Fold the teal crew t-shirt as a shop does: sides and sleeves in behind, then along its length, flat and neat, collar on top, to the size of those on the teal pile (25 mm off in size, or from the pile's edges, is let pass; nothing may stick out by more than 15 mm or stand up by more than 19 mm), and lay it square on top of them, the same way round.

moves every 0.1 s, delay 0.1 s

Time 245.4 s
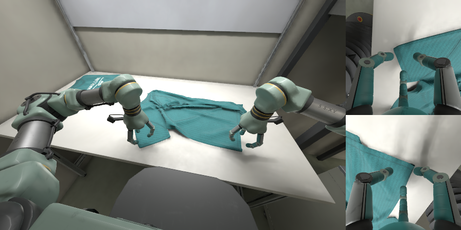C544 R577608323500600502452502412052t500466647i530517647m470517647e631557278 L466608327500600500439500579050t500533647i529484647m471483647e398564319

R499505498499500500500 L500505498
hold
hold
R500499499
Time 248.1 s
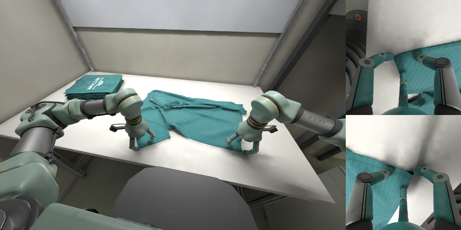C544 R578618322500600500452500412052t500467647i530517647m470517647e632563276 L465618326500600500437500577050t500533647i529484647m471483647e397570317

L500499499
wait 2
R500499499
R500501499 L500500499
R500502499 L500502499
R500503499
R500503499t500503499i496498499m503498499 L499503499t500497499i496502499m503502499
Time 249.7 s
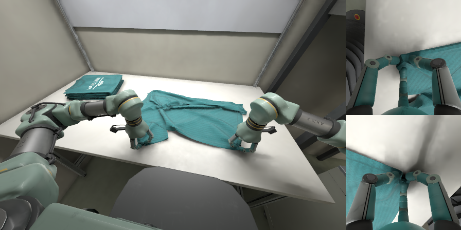C544 R578620322500600500452500412019t500481643i515508643m485509643e632564276 L465619327500600500437499577025t500522644i517490644m483490644e397571317

R500502499t500497502i503502502m496502502
Ri502501502 Li502499501m497498502
Rt500497502i502501501
Rt500496502i502501501m496502502 Lt500503502i502499501m496498502
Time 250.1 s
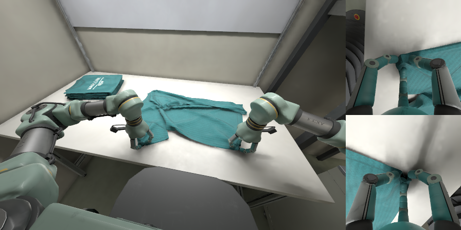C544 R578620322500600501452500412023t500481644i517510645m484509644e632564276 L465619327500600501437499577027t500522644i519489645m483490644e397571317

R500502499t500494502i504503501m494503502 L500501499t500505502i503498501m495497502
Rt500490502i507504501m492505502 Lt500507502i505497501m493496502
Rt500490502i507504501m491505502 Lt500507502i505497501m493496502
Rt500490502i507504501m492505502 Lt500507502i505497501m492496502
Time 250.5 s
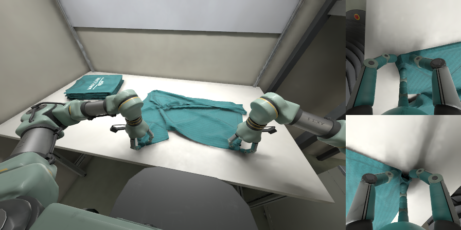C544 R578619322500600501452500412033t500476645i522513646m479512645e632564276 L465619327500600500437499577034t500525645i523487646m479488645e397571317

R500502499t500491502i506503501m492505502 Lt500507502i504498501m493496502
Rt500492503m493505503 Lt500507502i504498500m493496502
R500502499m493504503 L500501499m493496502
Rt500501500i496498499m502499500 Lt500499500i496502499m501501500
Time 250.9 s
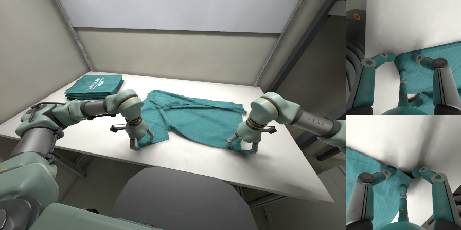C544 R578619322500600501452500412044t500470646i527516647m475514646e632564276 L465619327500600501437499577043t500529646i527485647m475486646e397571317

R500502500t500512496i482490493m515491494 Lt500492498i488507496m509506497
Rt500521491i472484485m526485486 Lt500485495i480512492m518511493
R500501499t500520491i474485486m525486486 Lt500482493i478513489m522512489
Rt500514494i484491491m517490491 Lt500485494i482510491m518510491
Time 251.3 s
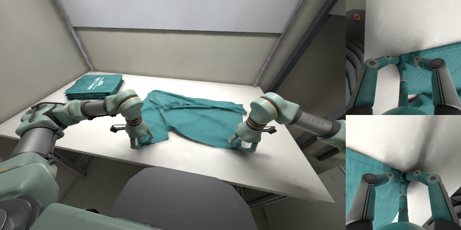C544 R578620322500600500452500412004t500487640i508503638m492503638e631564276 L465620326500600500437500577006t500513641i508496639m491496639e397571316

R500499498t500504500i494498499m506498499 L500500498t500494499i494503498m507504498
R500500499t500500502i498501502m502501502 Lt500501502i499499502m501499502
R500502499t500499502i500502503m500502503 L500501499t500502503i501498503m499498503
R500503499t500500502i500501503m500502503 L500502500t500503503i502498503m498497503
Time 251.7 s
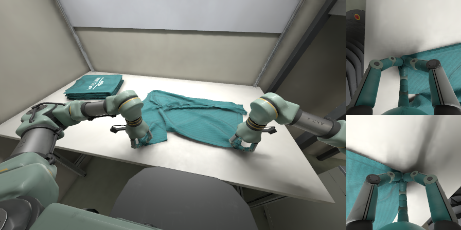C544 R578620322500600500452500412006t500487642i509504641m491504641e632564276 L465620326500600500437500577006t500512642i509496642m491496641e397571316

Rt500500503i500501503m500501503 Li502498503m497497503
Rt500499503i501501503m499501503 Li502498502
Rt500498502i502502502m498502502 L500502499t500504503i502498502m497498503
R500503499t500496502i503502502 Lt500505502i503498501m496498502
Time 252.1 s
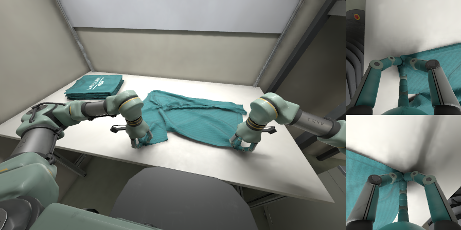C544 R578620322500600501452500412006t500488644i509505644m491505644e632564276 L465620327500600500437500577009t500512643i511494644m490494644e397571317

R500503499t500493502i506504502m494504502 L500502499t500507503i505497502m494496503
R500502499t500490503i510506503m490506503 L500501499t500510503i508495502m491495503
Rt500489503i510506503m489506503 Lt500510503i508495502m491494503
Rt500489503i510506502m489506503 Lt500510503i508495502m491494503
R500502499t500490503m490506503 Lt500509503i507496502m491495503
